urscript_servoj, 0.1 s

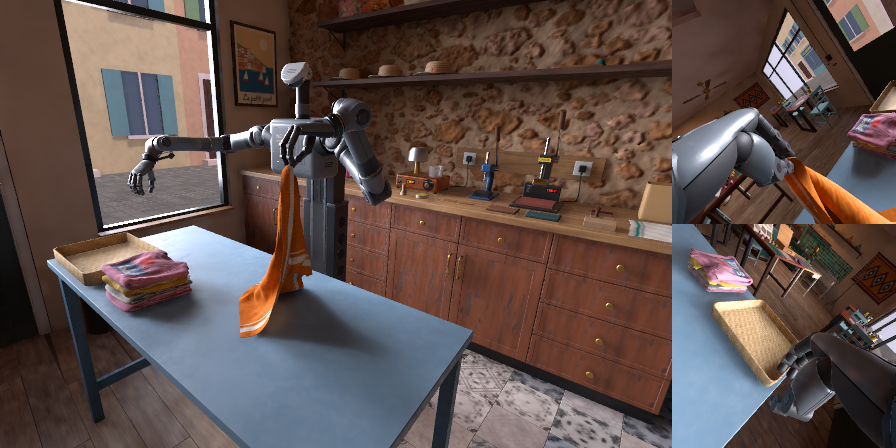R joints -9 78 11 97 92 -58 -21, 516 -534 224, 2 1 -100, 94 33 2, 35, tips 17 21 123, 26 72 125, 6 73 124, -15 73 121. L joints 15 51 32 113 79 -81 -13, 553 417 448, 42 -22 -88, -78 40 -47, 2, tips 15 -36 123, 24 -52 125, 6 -57 125, -13 -48 122. Torso joints 727. Base. Camera 1209 1072 562, -76 -58 -30, -61 79 2
servoj([-0.1544, 1.3602, 0.1957, 1.6890, 1.6023, -1.0069, -0.3656]) # right
rq_move(163) # right
set_thumb([0.017, 0.021, 0.123]) # right
set_index([0.026, 0.072, 0.125]) # right
set_middle([0.006, 0.073, 0.124]) # right
set_ring([-0.015, 0.073, 0.121]) # right
servoj([0.2667, 0.8953, 0.5672, 1.9767, 1.3852, -1.4111, -0.2231]) # left
rq_move(251) # left
set_thumb([0.015, -0.036, 0.123]) # left
set_index([0.024, -0.052, 0.125]) # left
set_middle([0.006, -0.057, 0.125]) # left
set_ring([-0.013, -0.048, 0.122]) # left
set_torso([0.727])
set_base([0.000, 0.000, 0.0000])

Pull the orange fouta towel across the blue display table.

set_thumb([0.017, 0.022, 0.123]) # right
set_middle([0.006, 0.072, 0.124]) # right
rq_move(255) # left
set_thumb([0.022, -0.069, 0.107]) # left
set_index([0.022, -0.029, 0.114]) # left
set_middle([0.006, -0.044, 0.119]) # left
set_ring([-0.013, -0.048, 0.121]) # left
set_base([0.000, 0.000, -0.0004])
